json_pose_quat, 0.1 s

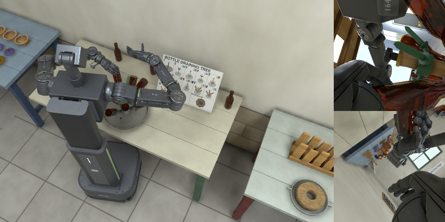R 492 -201 373, 92 39 6, -37 91 -19, 79, tips 12 -7 104, 18 84 106, 4 85 106, -11 86 103, -23 83 88. L 360 -83 255, -11 -78 -62, 73 36 -58, 44, tips 12 -11 105, 18 -67 105, 4 -66 105, -11 -63 102, -24 -62 92. Base. Camera -825 -603 1727, 54 9 -84, 14 -99 -1
{"right": {"position": [0.492, -0.201, 0.373], "rotation": [0.725, -0.198, 0.655, 0.076], "gripper": 0.079, "thumb": [0.012, -0.007, 0.104], "index": [0.018, 0.084, 0.106], "middle": [0.004, 0.085, 0.106], "ring": [-0.011, 0.086, 0.103], "little": [-0.023, 0.083, 0.088]}, "left": {"position": [0.360, -0.083, 0.255], "rotation": [0.132, 0.384, 0.813, -0.418], "gripper": 0.044, "thumb": [0.012, -0.011, 0.105], "index": [0.018, -0.067, 0.105], "middle": [0.004, -0.066, 0.105], "ring": [-0.011, -0.063, 0.102], "little": [-0.024, -0.062, 0.092]}, "base": [0.000, 0.000, 0.000]}

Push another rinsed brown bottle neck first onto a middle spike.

{"right": {"index": [0.018, 0.086, 0.106], "ring": [-0.011, 0.086, 0.102], "little": [-0.023, 0.085, 0.087]}, "left": {"position": [0.354, -0.086, 0.247], "rotation": [0.132, 0.384, 0.813, -0.417], "gripper": 0.029, "thumb": [0.013, -0.048, 0.093], "index": [0.017, -0.046, 0.100], "middle": [0.004, -0.055, 0.103], "ring": [-0.010, -0.058, 0.101], "little": [-0.023, -0.062, 0.092]}}
